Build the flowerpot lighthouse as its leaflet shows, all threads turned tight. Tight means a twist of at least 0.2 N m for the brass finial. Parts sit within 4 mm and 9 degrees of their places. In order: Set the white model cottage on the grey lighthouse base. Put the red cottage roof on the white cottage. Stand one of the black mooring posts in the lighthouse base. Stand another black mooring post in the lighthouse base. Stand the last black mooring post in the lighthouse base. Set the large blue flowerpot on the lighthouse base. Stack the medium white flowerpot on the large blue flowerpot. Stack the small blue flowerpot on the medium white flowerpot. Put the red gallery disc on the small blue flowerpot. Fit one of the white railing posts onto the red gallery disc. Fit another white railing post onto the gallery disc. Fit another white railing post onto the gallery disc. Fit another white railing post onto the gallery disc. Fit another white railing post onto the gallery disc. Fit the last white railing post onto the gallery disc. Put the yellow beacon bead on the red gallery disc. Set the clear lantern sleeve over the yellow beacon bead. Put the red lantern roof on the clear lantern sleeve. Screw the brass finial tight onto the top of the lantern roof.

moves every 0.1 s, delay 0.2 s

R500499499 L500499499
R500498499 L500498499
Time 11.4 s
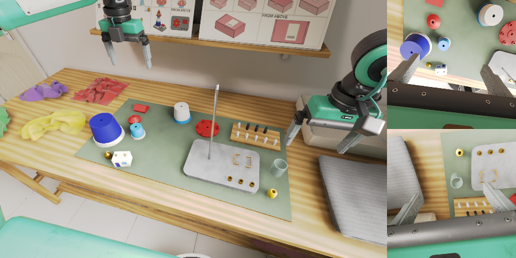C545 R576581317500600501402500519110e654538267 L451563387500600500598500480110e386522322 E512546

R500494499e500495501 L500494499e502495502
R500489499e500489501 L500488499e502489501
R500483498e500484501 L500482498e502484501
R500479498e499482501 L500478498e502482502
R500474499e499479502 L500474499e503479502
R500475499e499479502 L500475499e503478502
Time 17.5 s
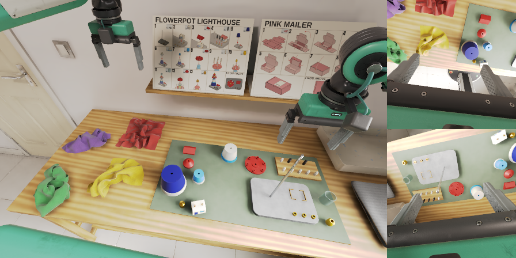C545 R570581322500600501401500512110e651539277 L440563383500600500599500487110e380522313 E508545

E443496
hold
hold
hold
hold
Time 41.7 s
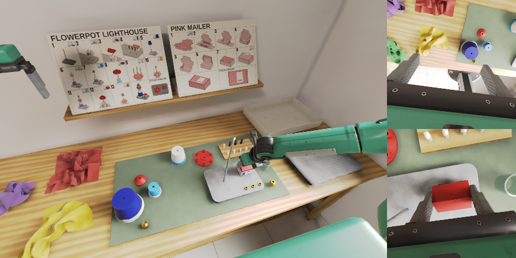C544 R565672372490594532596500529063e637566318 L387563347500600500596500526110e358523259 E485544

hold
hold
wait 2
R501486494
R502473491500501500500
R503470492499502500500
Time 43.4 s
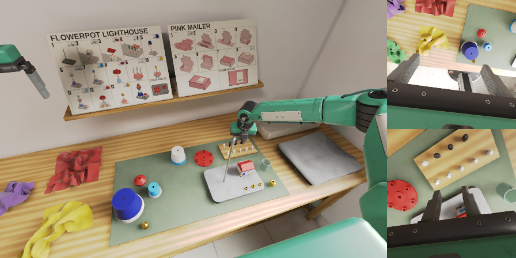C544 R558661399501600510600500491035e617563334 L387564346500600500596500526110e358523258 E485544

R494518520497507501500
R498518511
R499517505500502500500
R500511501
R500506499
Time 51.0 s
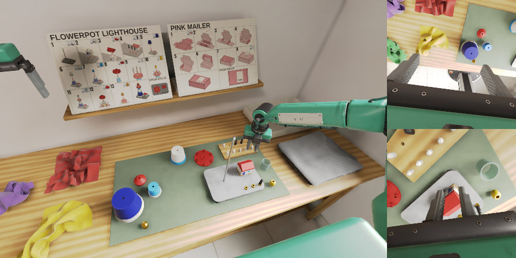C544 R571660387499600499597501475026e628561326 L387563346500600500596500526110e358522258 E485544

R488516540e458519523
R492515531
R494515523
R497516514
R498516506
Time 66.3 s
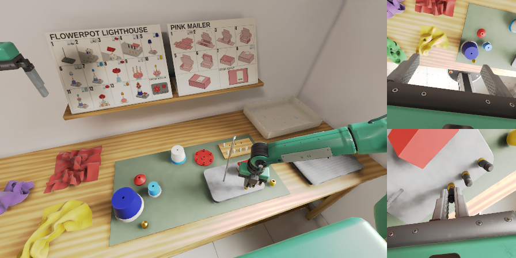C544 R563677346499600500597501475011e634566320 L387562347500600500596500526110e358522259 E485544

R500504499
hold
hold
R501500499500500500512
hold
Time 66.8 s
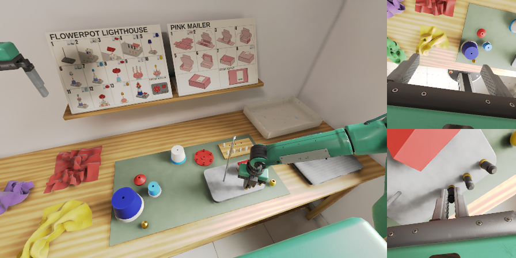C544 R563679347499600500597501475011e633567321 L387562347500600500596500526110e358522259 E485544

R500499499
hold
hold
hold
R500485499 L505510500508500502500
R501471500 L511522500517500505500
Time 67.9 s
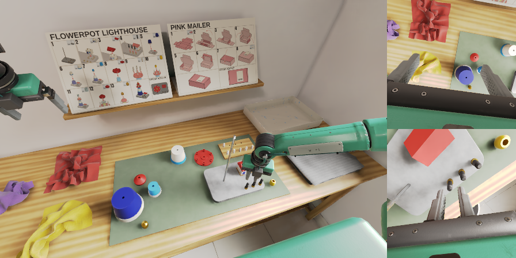C543 R567662350499600501597501475023e640560315 L397581347488590542596501527110e350531247 E485544

R542472529 L529549487515501503500e499520507
R543471529 L528549484511500503500
R543469528 L527549482509500503500
R541468526 L527550481507500502500
R537468523 L526550479506500501500e507531525
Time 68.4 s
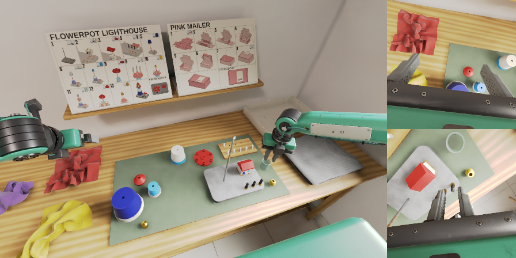C544 R589646365499600500597501475023e649557302 L411607340482575563596500527110e349543251 E485544

R531469519 L525549477505500501500e509531526
R526471514e502494495 L525548476504500501500e511535526
R519475509 L524548474503500501500e513539525
R513480506 L524548472503500501500e515541524
R507488503 L522547470e517543520
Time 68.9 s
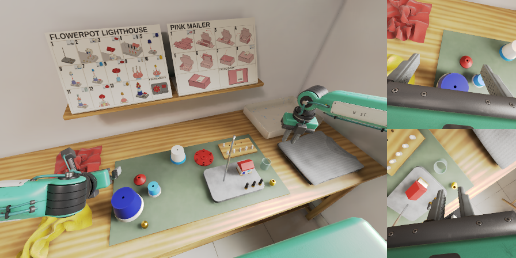C544 R604632375499600500597501475023e651555297 L424631330480570569596500527110e352557262 E485544

L521545471502500500500e517543516
L517539474502500500500e515538511
L513531479e511535502
L506521490e504526494
L500514499e501516493
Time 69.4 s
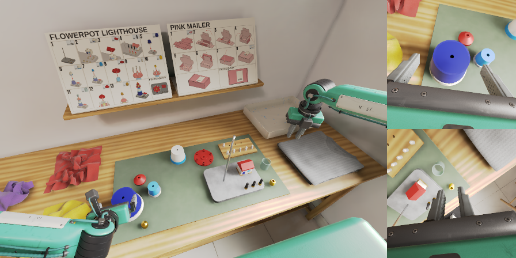C544 R607629376499600500597501475023e652554296 L435654316480567572596500527110e360579272 E485544

L498507504e499506496
L498503503
L499501501
hold
hold
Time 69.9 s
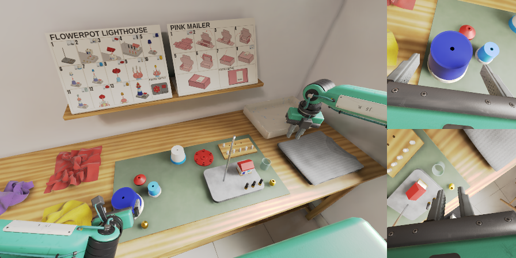C544 R606629376499600500597501475023e652554296 L435660316480567572596500527110e362587269 E485544

hold
hold
hold
R499498498 L499498498
R498498498
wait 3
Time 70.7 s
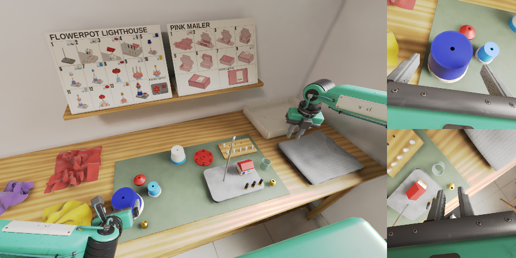C544 R606629376499600500597501475023e652554296 L435660316480567572596500527110e361587269 E485544

L497508508501501500500
L494516517
L493521522e504502506
L493521522e506502508
L494518519
L496514514
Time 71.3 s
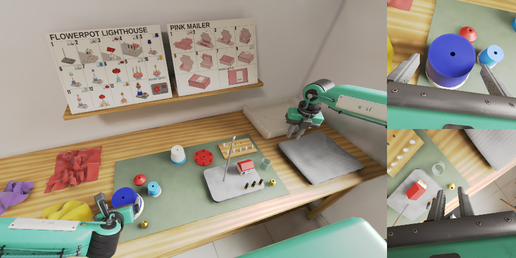C543 R606628376499600500597501475023e652554296 L434665322480566572596500526110e362588270 E485544

L497508507
L498503502
L499500500
hold
L500499499500500500460
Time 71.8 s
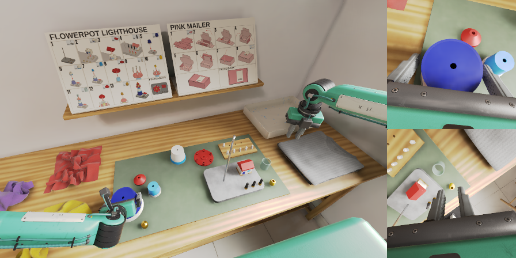C544 R606628376499600500597501475023e652554296 L432672329480566572596500526110e364589272 E485544

L500499499500500500460
L500499499500500500460
L499499499500500500490
L499499499500500500490
L499499499500500500490
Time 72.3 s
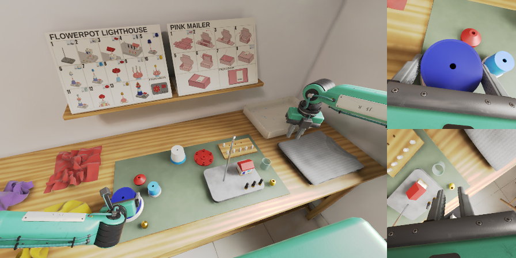C544 R606628376499600500597501475023e652554296 L432672329480566572596500526099e364589272 E485544

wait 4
L500488499
L501475499e495486501
L506464502500501500500e496480505
L512457505501502500500e499478509
L522452509501503500500e506478517
L531449512500504500500e510477523
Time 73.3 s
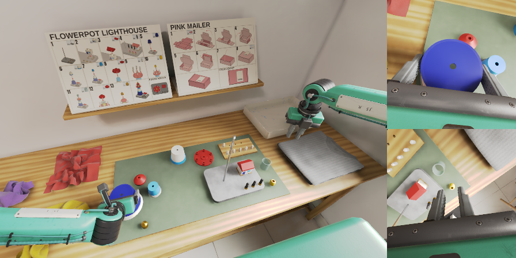C544 R606628376499600500597501475023e652554296 L434661330481567572597500525099e363582273 E485544

L537449514500505500500e516477528
R500499499 L539449515501506500500e519475529
L540451514501507500500e521476528
L541453514500508500500e523475527
L543454514500509500500e525475526
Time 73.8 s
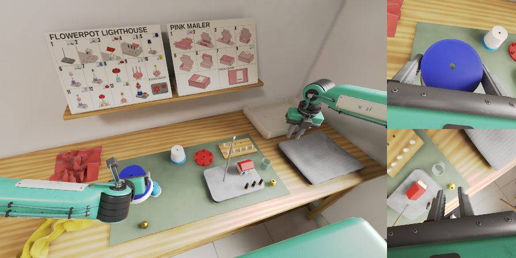C544 R606629376499600500597501475023e652554296 L449638336486567573598500518099e369572284 E485544

L545454514501510500500e528475525
L546456513501511499500e527475522
Re499501502 L547458513501512499500e527473520
L549458513500513500500e529473519
L550459512500515500500e528475516
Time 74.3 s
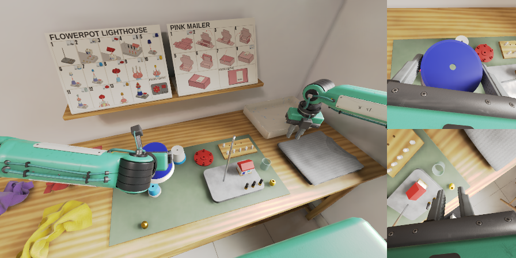C544 R606628376499600500597501475023e652554296 L474613345500567575600500499097e385556300 E485544

L552462511501516499500e528477514
L553463510501518499500e527479512
L554465510501519500500e527480511
L555467509500520500500e530485511
L557471508500521500500e531489511
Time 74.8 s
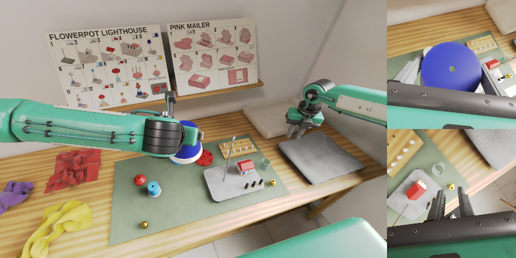C544 R606629376499600500597501475023e651554296 L499595351519567572597500474097e396546306 E485544

L556475508501521499500e531491510
L550483506501519499500e530496509
L543489504501515499500e527499508
L534497502500512500500
L525505500500509500500
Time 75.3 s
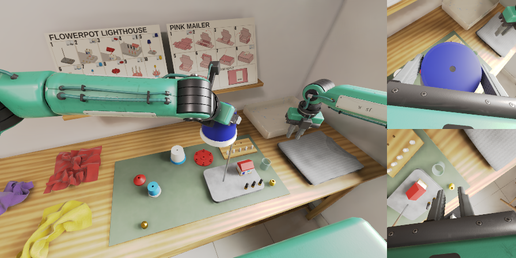C544 R606629376499600500597501475023e651554296 L528582356543567561581500441097e412539311 E485544

L514517499500506500500
L506528499501504500500
L501542499e504528504
L500551498500501499500e502532503
Re498498503 L499547497
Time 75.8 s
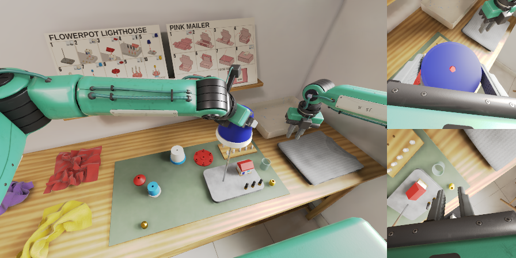C544 R606629376499600500597501475023e651554296 L541590357552566553571501429097e420547315 E485544

L499534498
L499519498
L498509497
hold
hold
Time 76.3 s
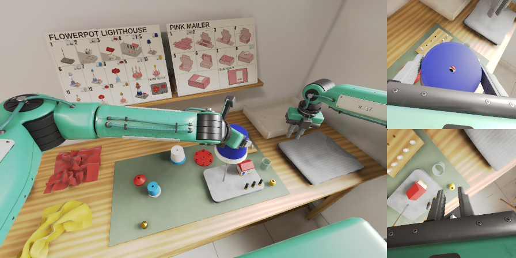C544 R606629376499600500597501475023e651554296 L541609357553566553571500429097e421557315 E485544

L499498499
hold
L499496498
L499487498
L498475498
L497460496
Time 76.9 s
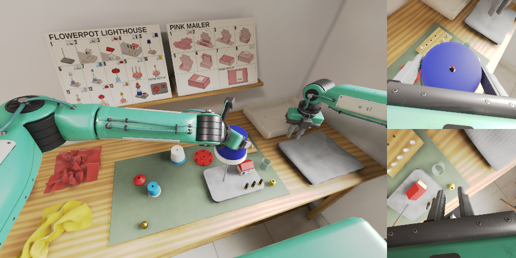C544 R606629376499600500597501475023e651554296 L541609357553566553571500429097e420558315 E485544

L495448493500500501500e496466497
L491443489e493462495
L488446486499500500500e490466493
L488460486e488476493
L491476490e493486495
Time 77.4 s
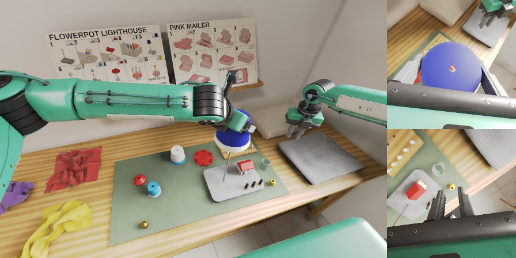C544 R606629376499600500597501475023e651554296 L537584354552567552571500429097e416541313 E485544

L501494501e502497500
L511508511
L515514515
L512514512
L505518506
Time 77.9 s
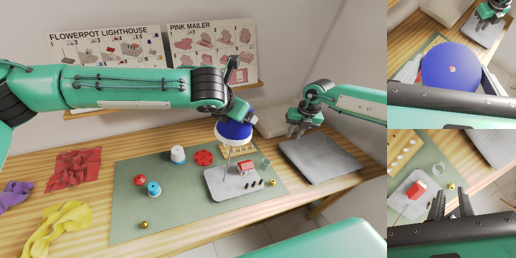C544 R606629376499600500597501475023e651554296 L539580355552568552571500429097e417538313 E485544

L501525500
L499538498
L499547498e502529503
L499544498
L499532498
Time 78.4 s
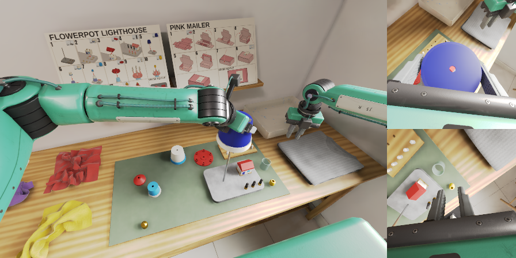C544 R606628376499600501597501475023e651554296 L541596358552567552571500429097e421547315 E485544

L499517498
L498507498
hold
hold
hold
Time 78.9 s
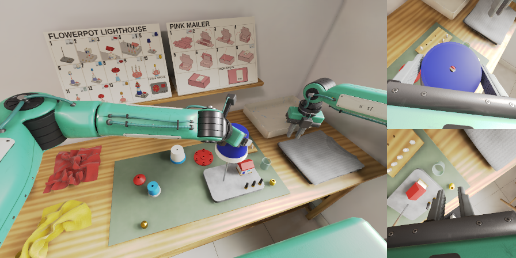C544 R606628376499600500597501475023e651554296 L541607358552567552571500429097e421556315 E485544

L500500498
L500502498
L499503498
L498504498
L498511498
L499520498e503514500
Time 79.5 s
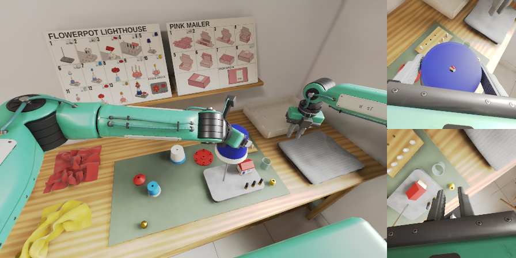C544 R606628376499600500597501475023e651554296 L541609358552567552571500429097e421558315 E485544

L499529498e505518500
L500532498
L499535498
L499533498
L499534498e504524497
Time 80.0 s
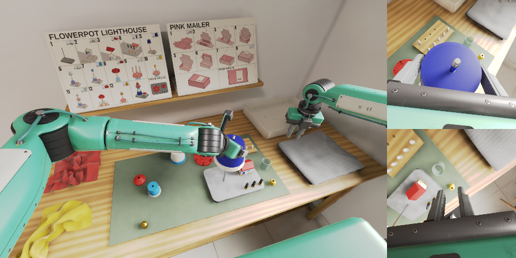C544 R606628376499600500597501475023e651554296 L541623358552567552571500429097e422566315 E485544

L499533498e506522497
L499533498e505523496
L499534498e505525495
L499534498e505525494
L499534498e506524494
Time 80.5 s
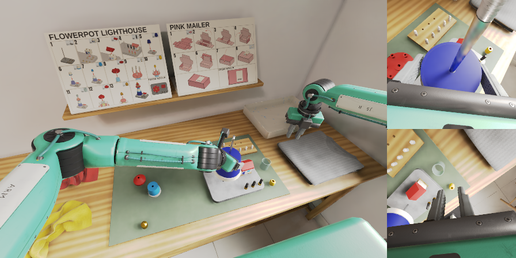C544 R606628376499600500597501475023e651554296 L541642358552567552571500429097e424579313 E485544

L499533498e506523493
L499532498e506522493
L499529498e506520493
L499524498e506517494
L499514498e504509497
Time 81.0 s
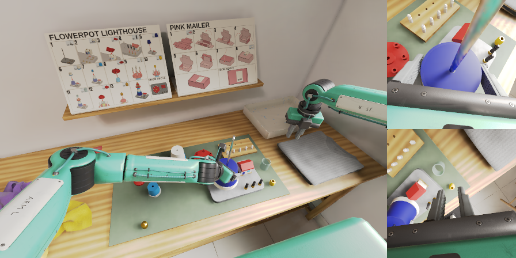C544 R606629376499600500597501475023e651554296 L541661358552567552571500429097e426592310 E485544

L499505498
hold
hold
L500500499500500500513
hold
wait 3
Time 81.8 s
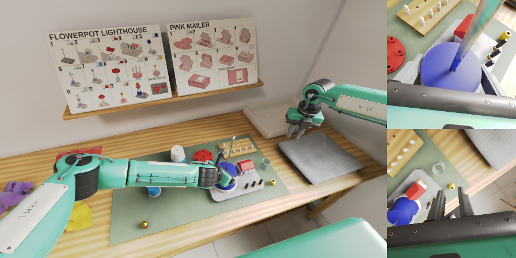C544 R606628376499600500597501475023e651554296 L541666358552567552571499429097e428597308 E485544

hold
hold
hold
hold
hold
L491488491
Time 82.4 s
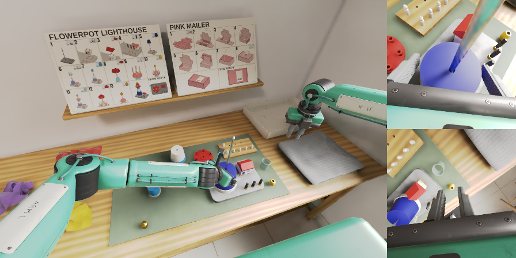C544 R606628376499600500597501475023e651554296 L541666358552567552571499429110e428597308 E485544

L483478483
L477471478
L475470478
L471475486500496500500e472487497
L467482497500491500500e474492495
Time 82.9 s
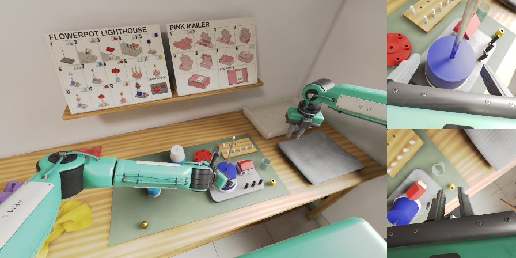C544 R606628376499600500597501475023e651554296 L533656350552567552571500429110e416593307 E485544

L457489511500486500500e472498491
L446494521500482500479e469503487
L441500528501480500500e471504486
L443505530501481500500e475505486
L446510533501484500500e480504488
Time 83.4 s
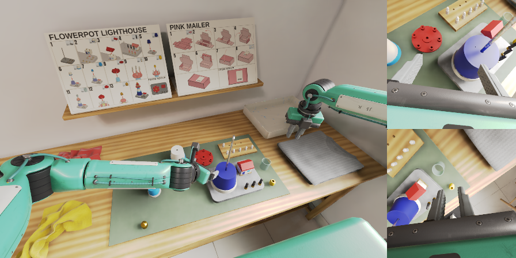C544 R606629376499600500597501475023e651554296 L512651355539567562585499447090e403591303 E485544

L450514534501487500500e484504489
L455517532500489500500e488504491
L461518529500492500500e493504494
L470517525500494500500e497505496
L478516522501496500500e502505499
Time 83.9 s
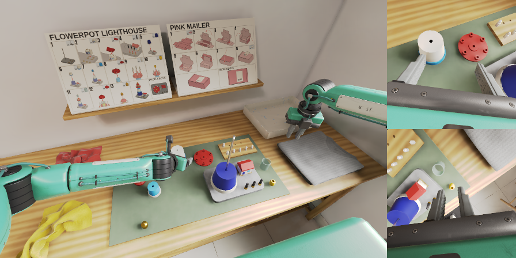C544 R606629376499600500597501475023e651554296 L486658372523567571595500470089e393594297 E485544

L488513517e506505501
L496511511
L501506506
L501503503
hold
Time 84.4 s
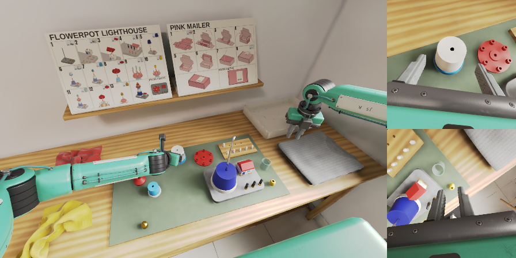C544 R606629376499600500597501475023e651554296 L479666382519567572597500474089e394596296 E485544

hold
hold
hold
L501507507500499500500
L503515515
L505519520
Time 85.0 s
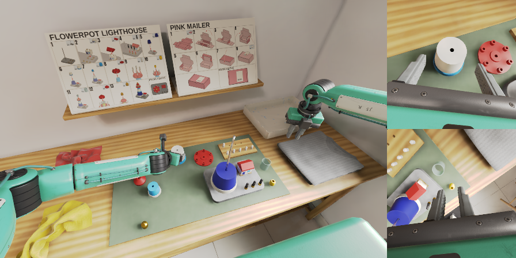C544 R606629376499600500597501475023e651554296 L479667384519566572597500475089e396597297 E485544

L506519521
L505517518
L503512513
L501506507
L500502502
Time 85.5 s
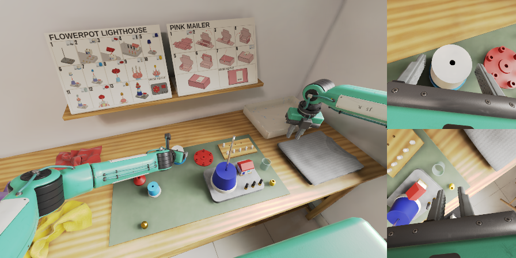C544 R606629376499600500597501475023e651554296 L481676394518567572597500475089e405602299 E485544

hold
hold
L500499499500500500460
L500499499500500500460e503496504
L500499499500500500460e502496503
L499499499500500500490
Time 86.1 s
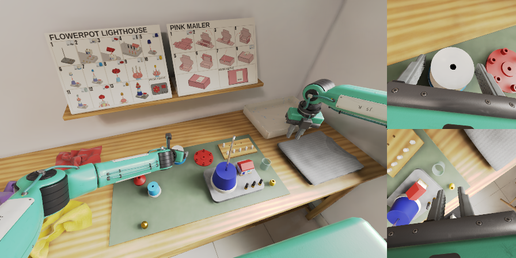C544 R606629376499600500597501475023e651554296 L482678395519567572597500475073e407602300 E485544

L499499499500500500490
L499499499500500500490
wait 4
L499487499
L500473498
L504457497500502500500e490474508
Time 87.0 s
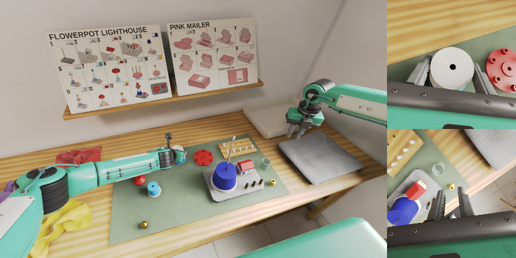C544 R606628376499600500597501475023e651554296 L482676395518567572597500475070e407601300 E485544

L509449494500504500500e489468509
L515442491500505500500e491464510
L520441488500506500500e493462510
L523441486500507500500e497464510
L526442485500508500500e499464509
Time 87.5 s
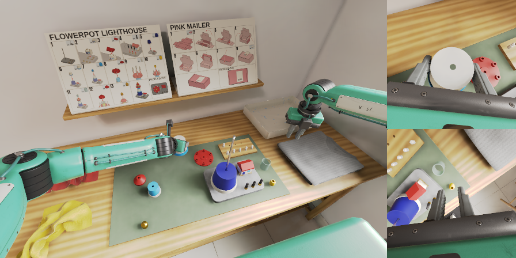C544 R606629376499600500597501475023e651554296 L488651392523567571595500469070e401585304 E485544

L528442483500508500500e503465509
L529444481500507499500e506464509
L530446480500506499500
L532447479500506500500
L534449477500507500500e516471508
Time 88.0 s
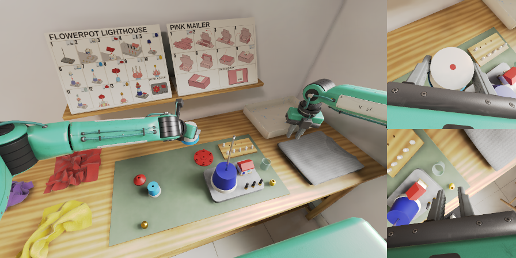C544 R606628376499600500597501475023e651554296 L503621384532567567590500457070e402566309 E485544

Re497496504 L535450475500506500500e517469507
Re499502503 L535452474501505500500e519472507
L538455472501505500500e524475507
L539460471500504500500e528477507
L538467471500503500500e528479506
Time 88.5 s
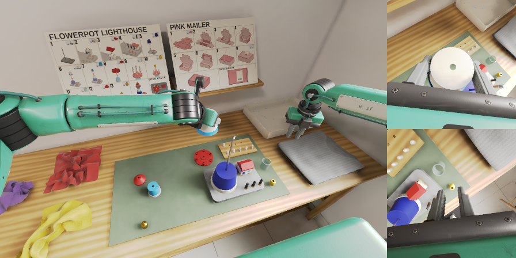C544 R606629376499600500597501475023e651554296 L522596371539567564585500448070e411551312 E485544

L533476474500503499500e526486505
L527488477e523492504
L520501482e519502504
L514513487500501500500
L507530493
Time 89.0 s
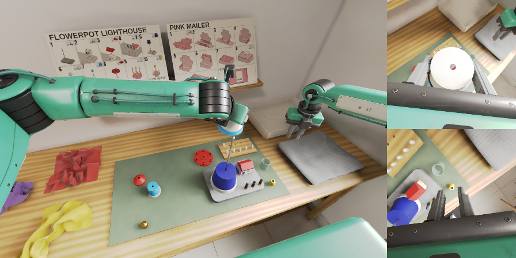C544 R606629376499600500597501475023e651554296 L537587360542567562583500444070e421544315 E485544

L501543496
L498543498e503527502
L498533498e502519501
L499519498
L500508498
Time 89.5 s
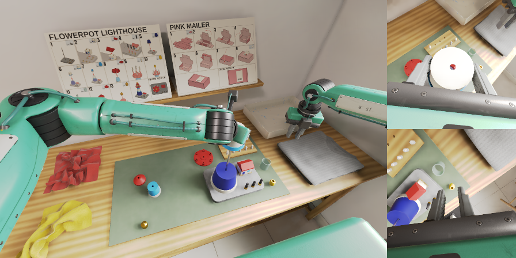C544 R606628376499600500597501475023e651554296 L540606358542567561583500444070e425555316 E485544

hold
hold
hold
L498501498
L498503498500501500500
L499503498
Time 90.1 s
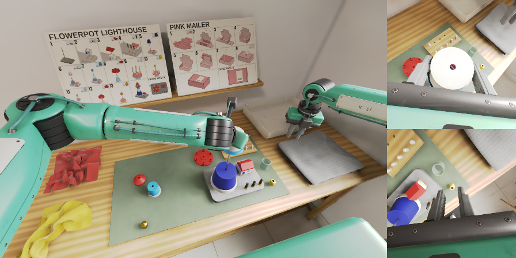C544 R606628376499600500597501475023e651554296 L540608358542567561583500444070e425557316 E485544

L499503499
L499508499
L499515499
L500523498
L500530498e504521499
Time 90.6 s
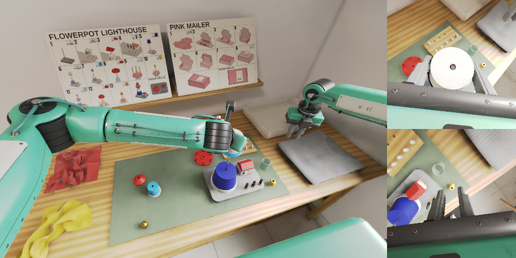C544 R606628376499600500597501475023e651554296 L540612358542567561582500443070e425559316 E485544

L499533498e506520499
L499534498e504522498
L499534498e505523498
L499533499e504523497
L499533498e504524496
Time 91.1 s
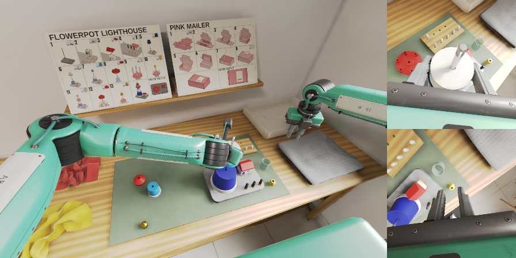C544 R606629376499600500597501475023e651554296 L540631358542567561582500443070e427572315 E485544

L499532498e505522496
L498529498
L499523499
L499514499
L499506498
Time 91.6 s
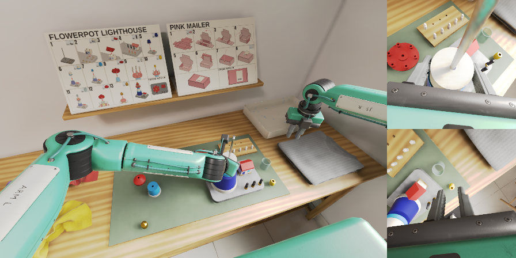C544 R606628376499600500597501475023e651554296 L540646358542567561582500443070e428581314 E485544

hold
hold
L499499499
hold
L499499499500500500512
hold
